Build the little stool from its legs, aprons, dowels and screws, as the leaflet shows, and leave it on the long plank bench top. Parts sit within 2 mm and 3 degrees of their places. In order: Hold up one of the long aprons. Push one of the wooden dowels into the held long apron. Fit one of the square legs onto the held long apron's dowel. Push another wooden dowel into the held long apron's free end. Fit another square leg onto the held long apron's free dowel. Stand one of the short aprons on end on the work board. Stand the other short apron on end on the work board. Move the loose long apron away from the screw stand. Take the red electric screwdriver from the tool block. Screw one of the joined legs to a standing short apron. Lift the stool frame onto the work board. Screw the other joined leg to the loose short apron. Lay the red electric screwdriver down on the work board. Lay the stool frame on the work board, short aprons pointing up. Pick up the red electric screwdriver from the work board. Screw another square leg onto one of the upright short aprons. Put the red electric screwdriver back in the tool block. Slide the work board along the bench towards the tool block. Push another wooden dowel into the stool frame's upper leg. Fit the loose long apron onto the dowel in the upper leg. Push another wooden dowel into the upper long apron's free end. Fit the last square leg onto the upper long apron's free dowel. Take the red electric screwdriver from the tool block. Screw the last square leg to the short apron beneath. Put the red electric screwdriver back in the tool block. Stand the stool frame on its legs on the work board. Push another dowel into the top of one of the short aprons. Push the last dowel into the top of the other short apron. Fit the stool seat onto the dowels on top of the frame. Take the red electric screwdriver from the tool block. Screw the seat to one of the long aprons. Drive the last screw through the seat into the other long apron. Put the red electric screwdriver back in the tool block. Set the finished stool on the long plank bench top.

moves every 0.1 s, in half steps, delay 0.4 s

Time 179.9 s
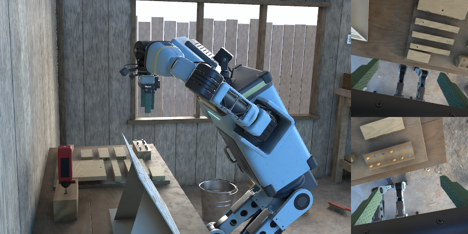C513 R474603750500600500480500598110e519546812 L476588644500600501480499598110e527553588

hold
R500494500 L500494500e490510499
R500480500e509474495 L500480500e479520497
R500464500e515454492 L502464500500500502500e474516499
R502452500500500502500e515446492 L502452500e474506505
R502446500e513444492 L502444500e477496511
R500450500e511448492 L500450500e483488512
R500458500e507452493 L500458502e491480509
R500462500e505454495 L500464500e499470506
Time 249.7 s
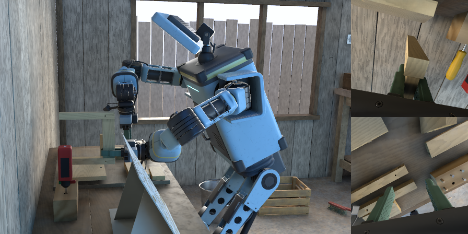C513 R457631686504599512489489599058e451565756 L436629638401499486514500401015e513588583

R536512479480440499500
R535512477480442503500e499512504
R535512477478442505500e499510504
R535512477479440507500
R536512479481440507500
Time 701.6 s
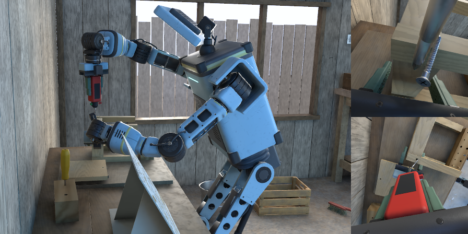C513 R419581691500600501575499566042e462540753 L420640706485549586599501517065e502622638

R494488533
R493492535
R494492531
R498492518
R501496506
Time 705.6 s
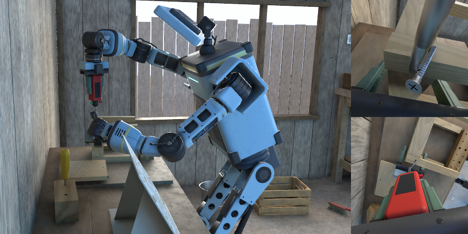C513 R420580693500600501575499566042e461540756 L420639708485549586599501517079e502622639

R506498501
hold
hold
hold
hold
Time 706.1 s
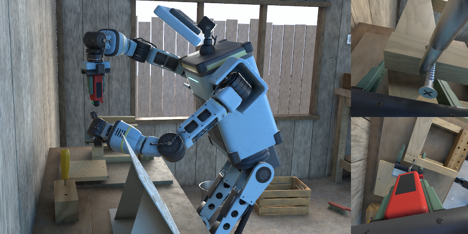C513 R421580693500600501575500566042e461539757 L420639708485549586599501517079e502622639

R502498502 L500500502
R501498504e503492508 L501500504
R501498504 L501500506
R501498506 L501500506
L501500506
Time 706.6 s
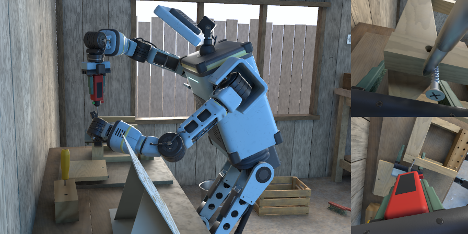C513 R421580693500600501575499566042e460539758 L420639708485549586599501517079e502622639

R499498504 L501500506
R501498504 L501498506
R501498506 L501500504
R501496506 L501500504
L501500504
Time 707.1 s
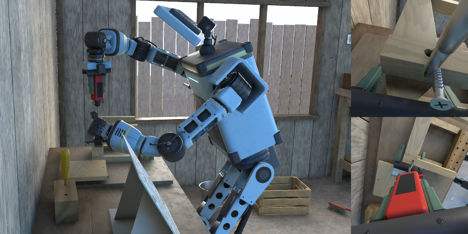C513 R422580694500600501575499566042e460538759 L420639709485549586599501517079e502622639

R500498502 L501500504
hold
hold
hold
R498492500
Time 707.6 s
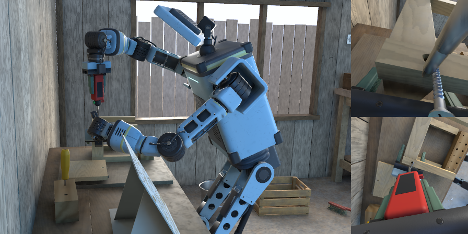C513 R421580695500600501575499566042e460538760 L421639711485549586599501517079e501622640

R496486499
R496476497
R499472494
R502476488
R506486481
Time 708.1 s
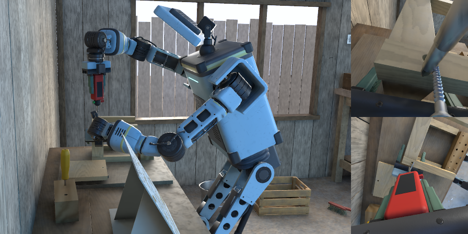C513 R421579695500600501575499566042e460538760 L421639711485549586599501517079e501622640

R509492475
R509496475
R508502483
R503508492
R500510498
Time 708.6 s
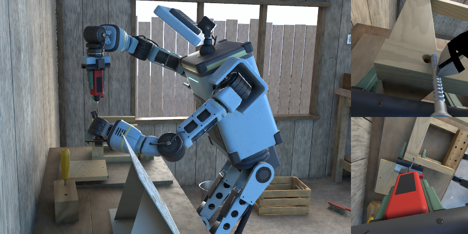C513 R421574692500600501575499566042e462536755 L421639711485549586599501517079e501622640

R500510500
R500508502
R501506504
R501502506
R503500506
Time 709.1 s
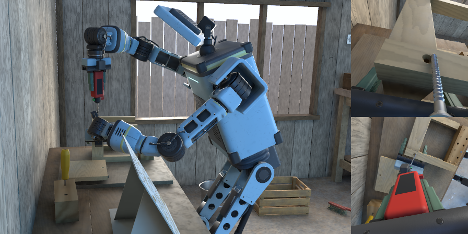C513 R423576689500600501575499566042e463538752 L420639711485549586599501517079e501622640

R501500504
R501500504
R501502504
R501500504
R501500506
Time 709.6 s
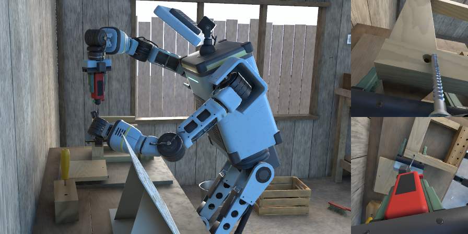C513 R423578690500600501575499566042e463538754 L421639711485549586599501517079e501622640

R501500504
R500500502
hold
hold
R501500504
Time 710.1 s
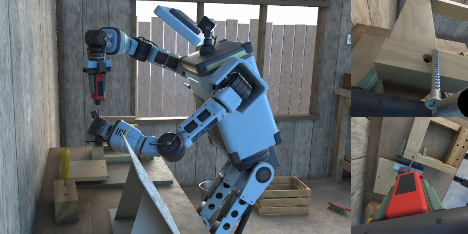C513 R423578691500600501575499566042e462538755 L421639711485549586599501517079e501622640

hold
R501500506
R501500506
R501500506
R501500504
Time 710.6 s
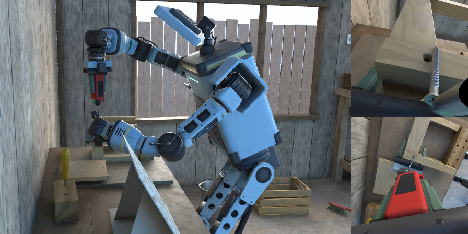C513 R423579691500600501575499566042e462538756 L421639711485549586599501517079e502622640

R501500504
R501500504
R500496502
R500492498
R500486498
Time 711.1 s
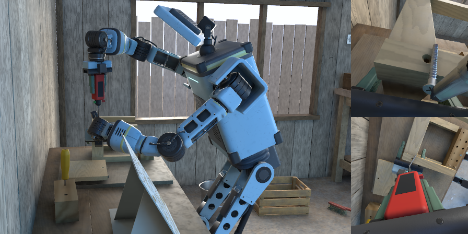C513 R423579693500600501575499566042e461538758 L421639711485549586599501517079e501622640

R500484498
R498478500
R497476504
R490480517
R484488532
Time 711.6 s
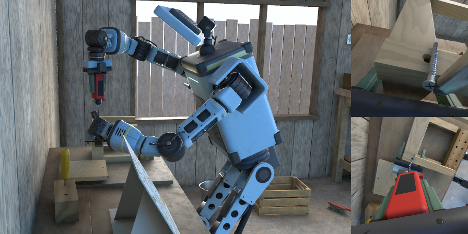C513 R422578693500600501575499566042e461538758 L421639711485549586599501517079e501622640

R481492539
R483494537
R491496521
hold
hold
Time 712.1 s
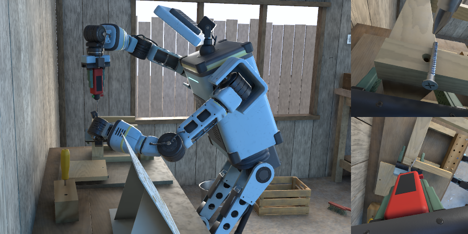C513 R419573699500600501575499566042e461536761 L421639711485549586599501517079e501622640

hold
hold
hold
L500502500
R500498500 L500504500
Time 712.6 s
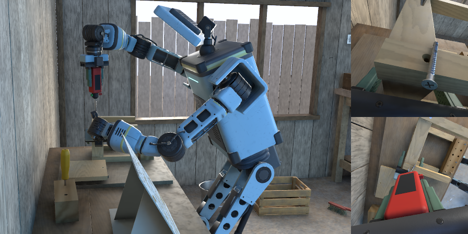C513 R418573701500600501575499566042e460536763 L421639711485549586599501517079e501622640

L500506500
L500506500
L500504500
L500504500
L500504500
L500506500
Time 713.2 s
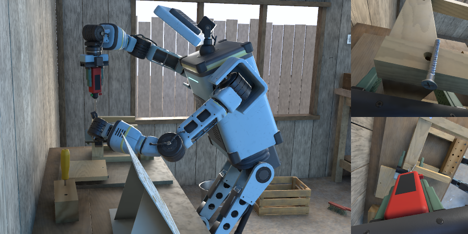C513 R418573701500600501575499566042e460536763 L420640711485549586599501517079e502622640

hold
hold
hold
hold
L506490481
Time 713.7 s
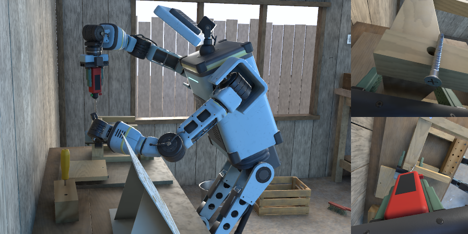C513 R418573701500600501575499566042e460536763 L420641711485549586599501517079e502623641

L509480462
L510474452
L508474455
L508472455
L508470457504500501460
L507462465517504504460
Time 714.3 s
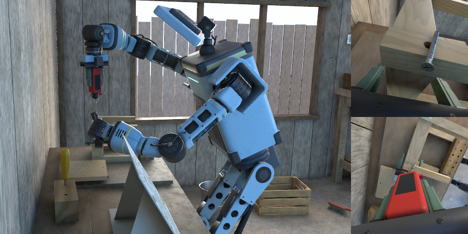C513 R418573701500600501575499566042e460536763 L421639707485549586599501517079e503623638

L505456473531508504460
L502446482545512504463
L500442488553512505500
L501448492549512506500
L501460492539510505500
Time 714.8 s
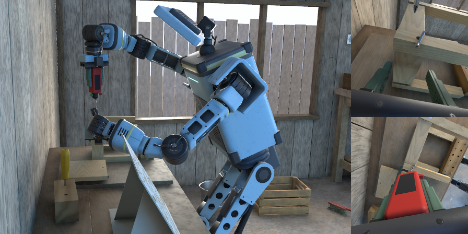C513 R418573701500600501575499566042e460536763 L423631695485544588599501516057e505622630

L499476496521504503500
hold
L500500500502500500500
hold
L500500500
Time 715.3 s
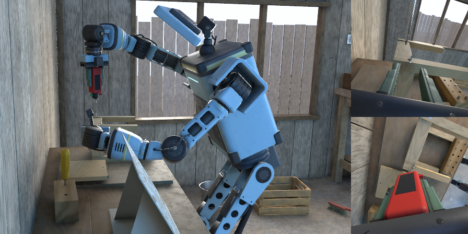C513 R418573701500600501575499566042e460536763 L423617691493502600600501507021e504623636

hold
hold
hold
L499500510
L496500519
L497500523
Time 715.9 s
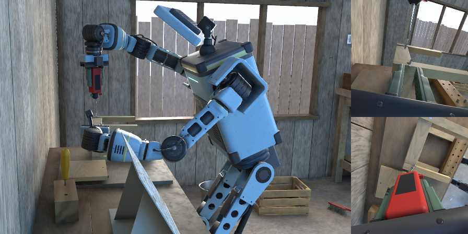C513 R418573701500600501575499566042e460536763 L423617691493501600600501507020e504623636

L498500518
L500502514
L499502510
L499500506
hold
hold
